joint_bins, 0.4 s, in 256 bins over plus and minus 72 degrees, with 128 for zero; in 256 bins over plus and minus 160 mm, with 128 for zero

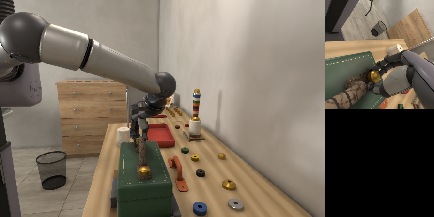R joints 108 48 51 76 146 77 73, 485 -200 940, 0 -1 -100, -46 89 -1, 23, tips 11 21 104, 20 57 105, 4 56 105, -8 36 47. Torso joints 793. Base. Camera 454 -783 1168, 17 96 -21, 99 -17 2

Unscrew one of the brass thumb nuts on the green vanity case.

159 144 97 167 103 68 214 69 128 128 128 128 128 128 128 128 128 128 128 128 128 128 128 128
